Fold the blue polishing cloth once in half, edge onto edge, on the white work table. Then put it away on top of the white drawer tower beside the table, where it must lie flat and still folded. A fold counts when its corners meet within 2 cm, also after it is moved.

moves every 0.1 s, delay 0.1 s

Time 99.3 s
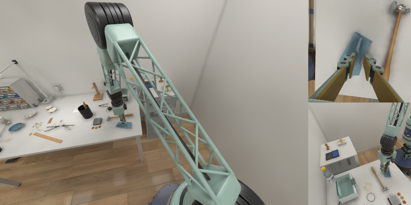C542 R423697398500600500480500598026e460510354

R500493499
R502484498499499500503
R510474495
R520471492
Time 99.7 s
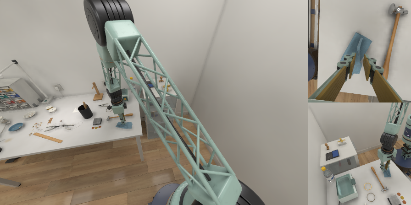C542 R425691397500600500479500598026e463505351

R529471489
R533476489
R528484491
R518490494
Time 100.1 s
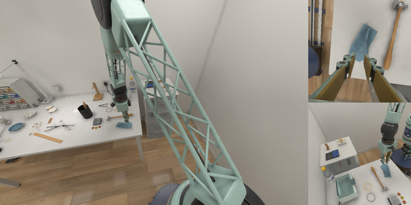C542 R437681393499600500480499598029e472493347

R509496497
hold
hold
hold
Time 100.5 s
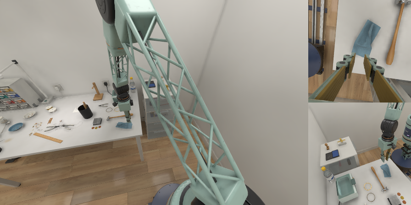C542 R440680392500600499480500598029e474492347

R500500500500500499500
R499501501500500499490
R495504502500499500500
R490508504500498500500
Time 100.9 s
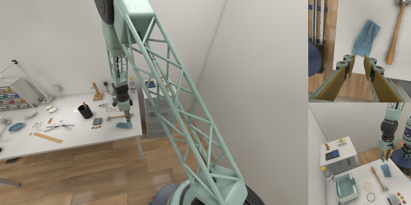C542 R439680393500600499479501598022e472493347

R482513507500495500500
R475517509501494500500
R473520510501493500500
R474520509501493500500
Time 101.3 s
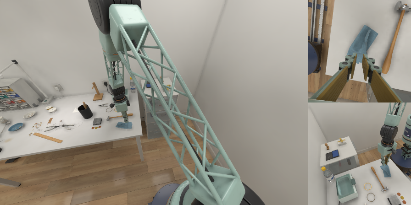C542 R429687396501600499471501596019e465500350

R482518507501495501500
R489516504
R496515502501499502500
R498515501
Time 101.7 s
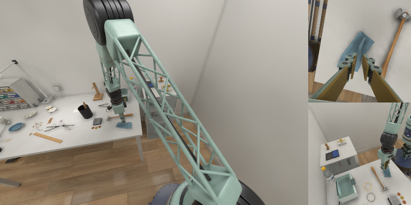C542 R424694398501600500466501594019e461508353

R500514500
R500512500
R500507500
hold
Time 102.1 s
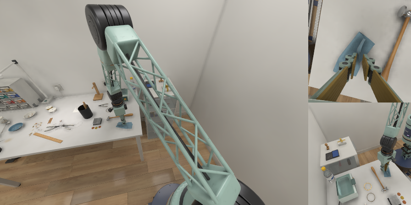C542 R424699398500600500466500594019e459511354

hold
hold
hold
R500500500500500500481
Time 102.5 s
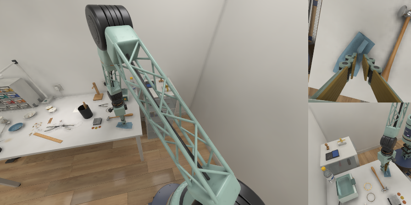C542 R424699398500600500466500594019e459511354

hold
hold
hold
hold
hold
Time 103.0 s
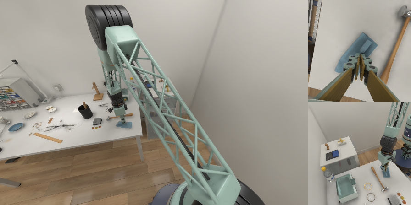C542 R424699398500600500466500594002e459511354

hold
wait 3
R500496499500503500500
R500492498500507500500
R500486496500512500500
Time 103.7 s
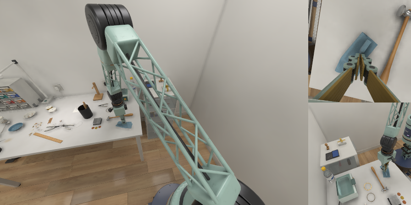C542 R424698398500600500471500596002e460510354

R500483495500515499500
R500481492499515499500
R499482489499513500500
R499482484499511500500
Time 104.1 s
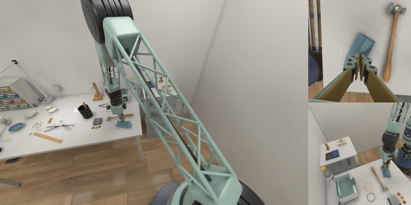C542 R424690394500600500492500600002e461503349

R498484479500510500500
R497489476500508499500
R497493475499506499500
R496499474499505500500
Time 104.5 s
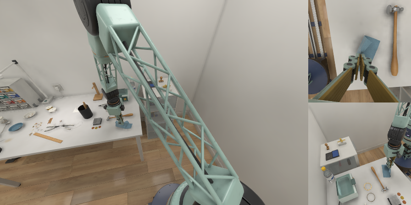C542 R423685385500600501504499600002e461497342

R497503475
R497505480499502500500
R498504486
R499502493
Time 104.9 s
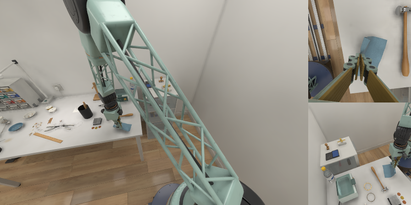C542 R421686376501600501508499600002e458496338

hold
hold
hold
hold
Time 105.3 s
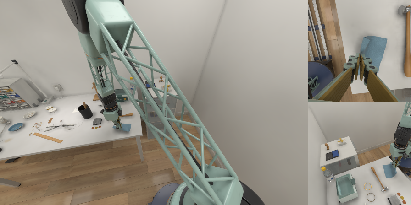C542 R421686375500600500508500600002e458496338

hold
hold
hold
R500500506
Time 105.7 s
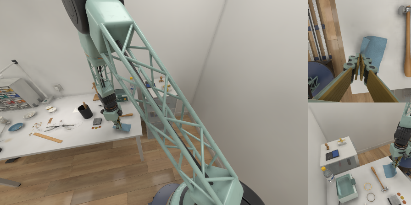C542 R421686375500600500508500600002e458496338

R499500513500501500500
R499501520
R500502524500502501500
R501505525
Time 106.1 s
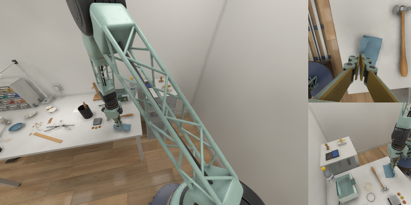C542 R421687383500600499510501600002e459499342

R502507521501501501500
R502508517502501500500
R502506513
R501503508501501500500
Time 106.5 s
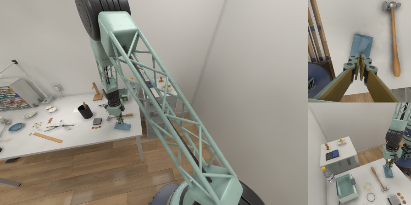C542 R422690391500600500511500599002e460502347

hold
hold
hold
hold
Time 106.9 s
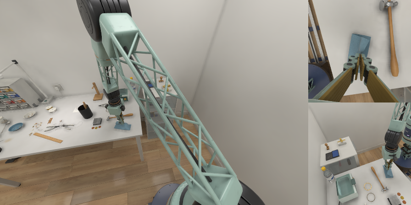C542 R422690391500600500512500599002e460503347

R500503501
R500507503500501500500
R500510504500502500500
R501511503
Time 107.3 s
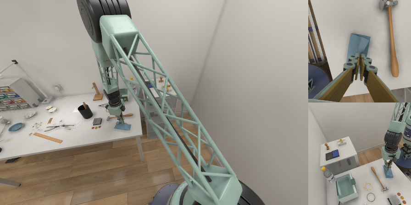C542 R422692392500600500513500599002e459505349

R501512503501501500500
R500512503501501500500
R500510503
R501508503
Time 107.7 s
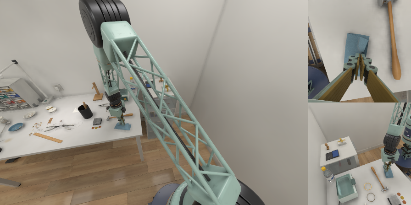C542 R422697394500600500514500599002e458509351

hold
R500501501
hold
hold
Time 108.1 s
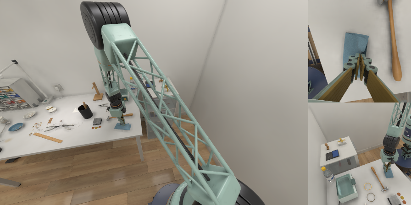C542 R422698394500600500514500599002e458509352

R500501500500501500500
R500501500499501501512
hold
R500499500500500500520
R500498500
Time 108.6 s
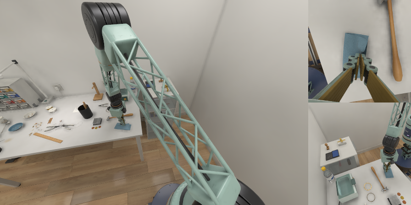C542 R422699394500600500515500599011e458510352

R500498500500500500509
R500497500
R500497500
hold
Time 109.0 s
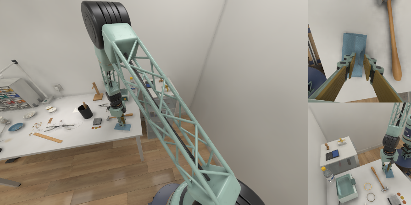C542 R422698394500600500515500599027e458509352

hold
hold
hold
hold
R500492499
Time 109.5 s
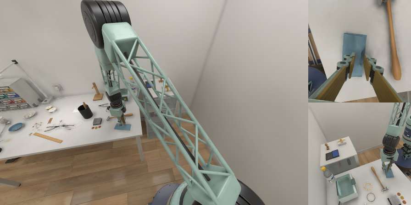C542 R422697394500600500515500599027e458509352

R501484497
R508474491
R517470485
R525471479
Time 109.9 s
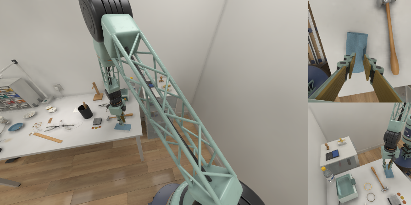C542 R426688391499600500515500599027e463500347

R529477477
R524485482
R516489488
R507495494
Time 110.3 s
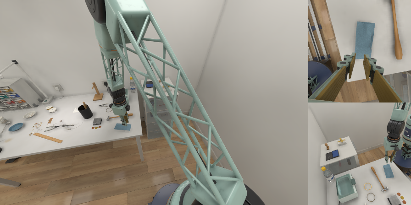C542 R436680383498600501515499599027e470490341

R502499498499500498500
R500500500
hold
R499501500500500500496
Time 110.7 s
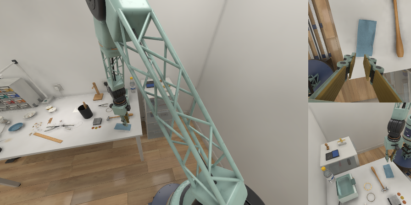C542 R436679382500600500515500599027e470489341

R495505500
R489510499501499499500
R479517499502498499500
R472524499504497499500
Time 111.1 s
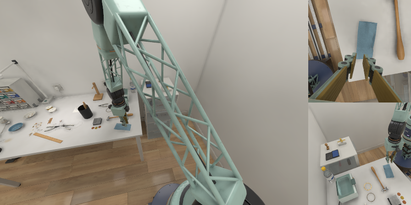C542 R431684382501600501513499599023e465493342

R472530500504497500500
R477530498504497500500
R487525500
R495518499
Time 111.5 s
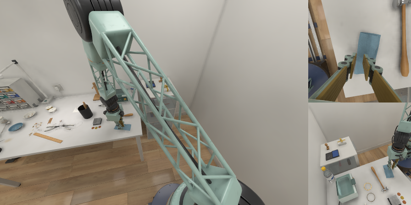C542 R422696382502600506510494599023e454503343

R500509500
hold
hold
R501500500
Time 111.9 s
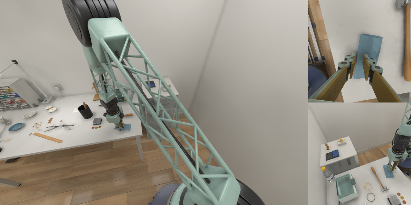C542 R422698382501600506510494599023e453505343

hold
hold
R500501500
R500503500
R500505500
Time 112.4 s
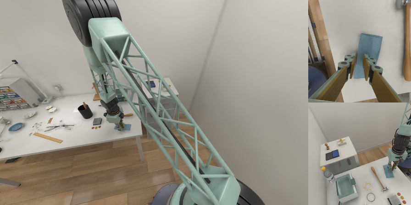C542 R422699382501600506510494599023e453506344

R500506501
R500506501
R500500500
hold
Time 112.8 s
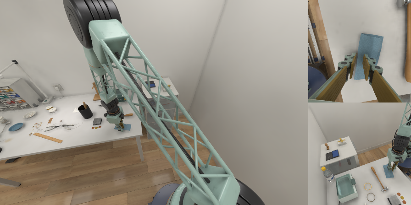C542 R422700382501600506510494599022e453506344

hold
hold
hold
hold
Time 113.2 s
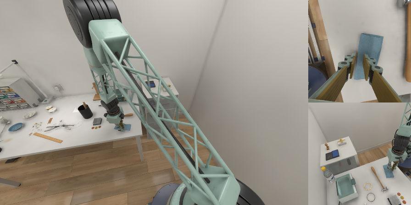C542 R422700382501600506510494599023e453506344

R499501501
R499502501500500500495
R500503500
R500503498500500500491
hold
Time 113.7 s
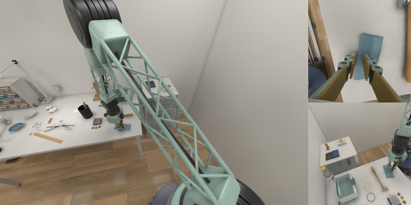C542 R422700382501600506510494599019e452506344

R500503498500500500493
R500503498500500500493
hold
R500502500500500500495
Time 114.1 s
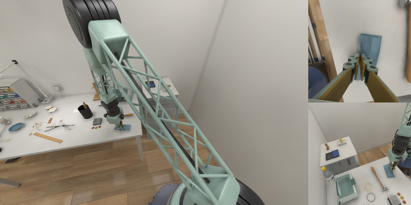C542 R422700381501600506510494599003e452506344

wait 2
R500501500
R500500500
hold
R500499500
R500498500
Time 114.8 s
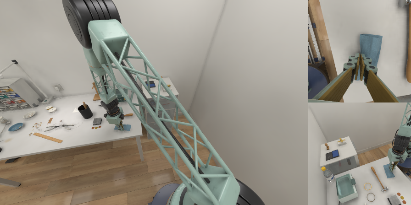C542 R422700381501600506510494599002e452506344

hold
hold
hold
R499493500500498500500
R499484500499496500500
